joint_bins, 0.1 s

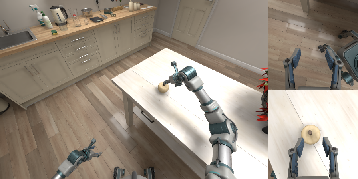R joints 76 38 -46 89 -123 89 19, 667 -244 737, 55 12 -82, 28 -96 5, 51. L joints -24 49 -9 125 -142 56 -4, 313 285 353, 37 -26 -89, -57 -83 1, 66. Torso joints 305. Base. Head 0 49. Camera 111 1 1305, 65 0 -76, 0 -100 0

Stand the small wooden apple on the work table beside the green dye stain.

128 134 131 143 133 137 136 233 128 128 128 128 128 128 128 174 128 128 128 128 128 128
